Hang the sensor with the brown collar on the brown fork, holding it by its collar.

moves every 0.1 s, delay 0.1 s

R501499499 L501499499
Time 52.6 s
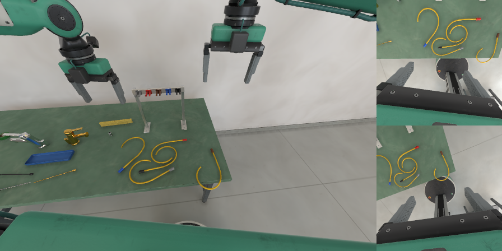C546 R527543340500600500600500493110e610503300 L430561339500600501600500494110e369493269

R501503500
R502511503499499500500
R503521507499498500500
R504529511498498500500
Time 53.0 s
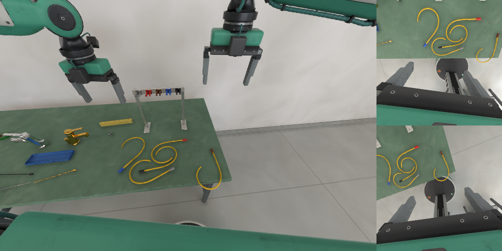C546 R527546341500600499600500494110e611504301 L430561339500600501600500494110e369493270

R505537513498497501500e502519512
R505544515497497501500e502522513
R505547515497496500500e501525514
R505548515497496500495e499526514
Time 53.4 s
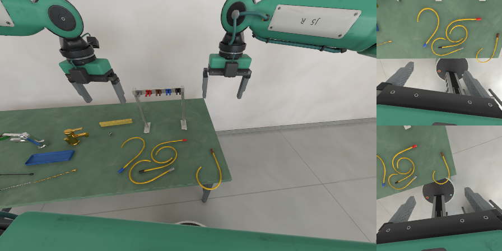C546 R529563348500600495600500499110e611512306 L430561339500600500600500494110e369493270

R505548514498496500500
R505548514498496500488
R506548514497496500500
R506548513497496500485e496525512
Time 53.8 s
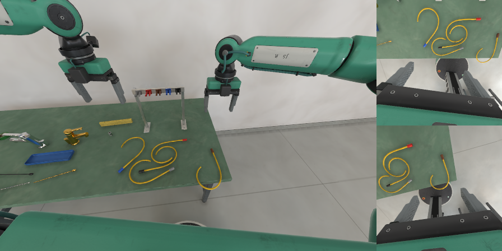C546 R531584355501600491600500505093e611523311 L430561339500600501600500494110e369493269

R505549512497496500500
R505549511498497500485
R505549510498497500500
R505549510497496500487
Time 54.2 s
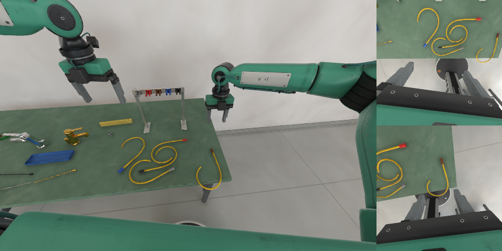C546 R533606360502599486599500510063e609535316 L430561339500600501600500494110e369493269

R505549509497496500500e490527510
R505550509497496500492e489527509
R505550508498496500500e488529509
R505550507498496500500
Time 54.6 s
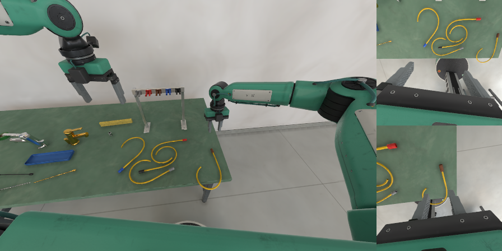C546 R535628365503598481599500516042e606546320 L430561339500600501600500494110e369493269

R505546506498496499500
R504540504498497499500
R503531503499498500500
R503522502499498500500
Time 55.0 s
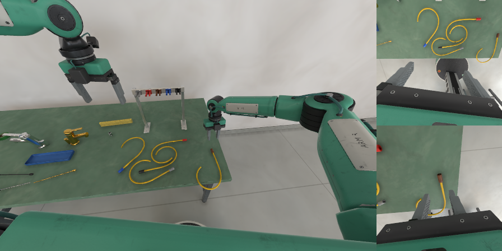C546 R536648367505597477598500522042e601559323 L430561339500600500600500494110e368493269

R502514501
R501509499
R501504499500500500500
R501501499
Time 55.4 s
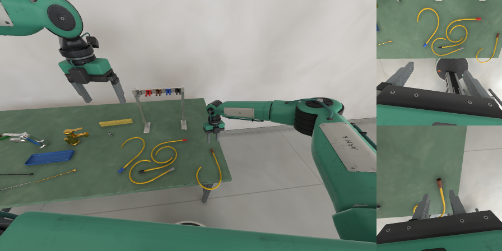C546 R537654368505597477597500523042e599564324 L430561339500600500600500494110e369493269

hold
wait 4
R501498498
hold
L501499498
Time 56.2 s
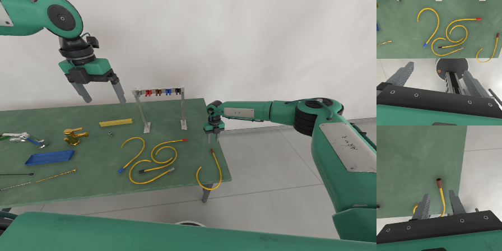C546 R537654368506597476597500523042e599564324 L430561339500600500600500494110e369493269

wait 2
R501503498
R502509497
R502516496
R502520495
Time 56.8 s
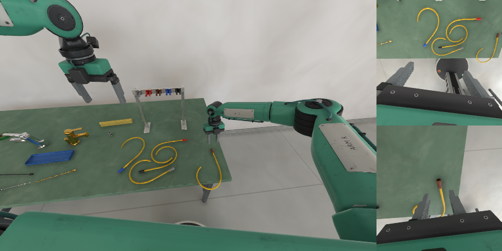C546 R537655367506597476597500523042e599565323 L430561339500600500600500494110e369493269

R502522494
R502522494e496511500
R502520495
R502517495
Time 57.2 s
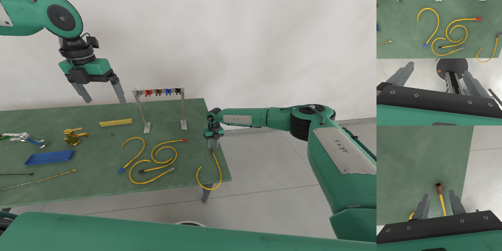C546 R538665365506597476597500523042e598570323 L430561339500600500600500494110e368493269

R502514495
R501509497
R501505498
R501503498
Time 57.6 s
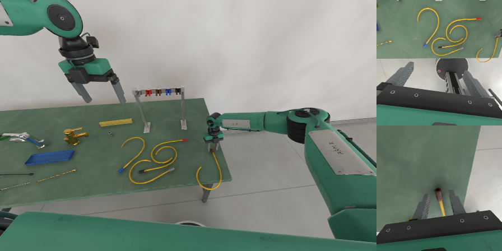C546 R538671364506597476597500523042e597573323 L430561339500600500600500494110e368493269

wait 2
R500499499500500500460
R500499499500500500460
R501500499500500500460
hold
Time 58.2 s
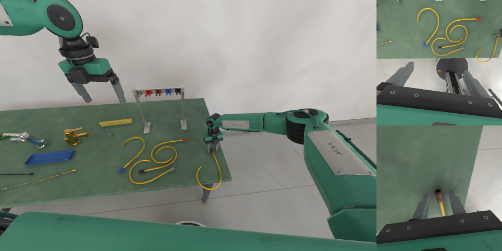C546 R538672364506597476597500523042e597574323 L430561339500600500600500494110e369493269

R501499499
hold
R500499499500500500479
hold
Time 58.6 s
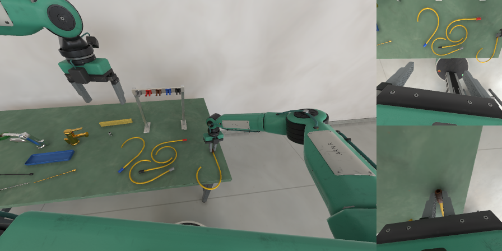C546 R538672364506597476597500523014e597574323 L430561339500600500600500494110e368493269

hold
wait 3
R501493499
R501486498
R501477498501500501500
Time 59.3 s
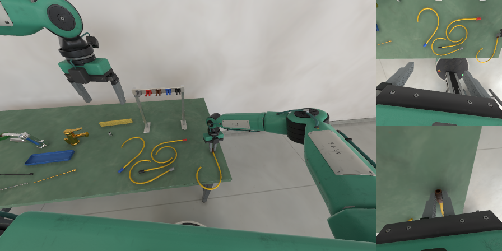C546 R538671364506597476597500523014e597574323 L430561339500600500600500494110e369493269

R501468497502500501500
R502457494503500500500
R503450491504500500500e517466495
R503446489505500501500
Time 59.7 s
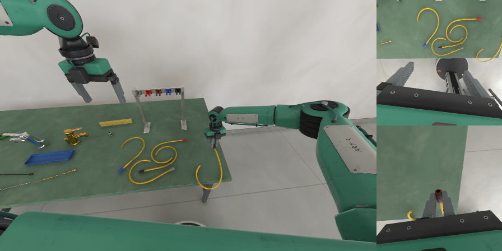C546 R539656362505598480597499523014e603565322 L430561339500600500600500494110e368493269

R503446487506500502500
R504449484507500502500
R505449483509500502500
R505449481510500503500e525470480
